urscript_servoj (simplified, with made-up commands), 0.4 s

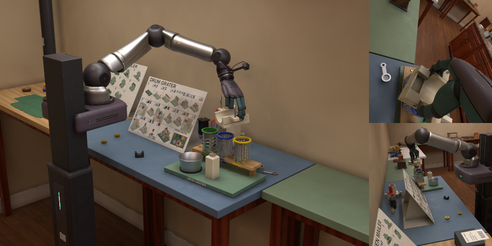R joints 1 68 -78 85 43 51 43, 410 -458 1132, 0 0 -100, -40 -92 0, 74, tips 15 3 125, 24 92 125, 6 92 125, -10 42 56, -22 42 51. Torso joints 850. Base. Camera -1103 -1708 1759, 66 68 -32, 71 -70 0
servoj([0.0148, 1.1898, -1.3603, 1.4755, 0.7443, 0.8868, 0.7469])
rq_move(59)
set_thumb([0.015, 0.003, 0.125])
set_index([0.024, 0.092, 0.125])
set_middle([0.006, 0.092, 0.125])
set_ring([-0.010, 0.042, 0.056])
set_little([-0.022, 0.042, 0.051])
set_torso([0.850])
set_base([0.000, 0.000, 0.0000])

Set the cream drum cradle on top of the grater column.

servoj([0.0875, 1.2630, -1.4323, 1.4330, 0.7136, 1.0818, 1.0020])
rq_move(98)
set_thumb([0.016, 0.035, 0.121])
set_index([0.022, 0.077, 0.126])
set_middle([0.006, 0.075, 0.123])
set_ring([-0.011, 0.042, 0.057])
